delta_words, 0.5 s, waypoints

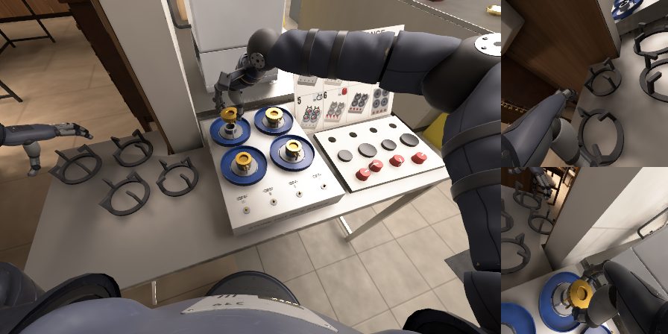R -59 377 466, 1 100 -1, -77 1 64, 48, tips 15 15 124, 24 78 126, 6 78 125, -10 43 56, -22 42 51. L -549 457 363, 1 100 0, -53 1 -85, 96, tips 15 35 107, 21 -129 108, 4 -129 109, -12 -130 106, -31 -124 84. Base. Camera 525, 0 82 58, 100 0 0

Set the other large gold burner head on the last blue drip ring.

R left 5 down 17 away 1 tipaway 0 close 15t502523496i498488499m500489497r500499500l501500500 L right 1 up 1t500500500i500500500m500500500r500500500l500500500 B500500500
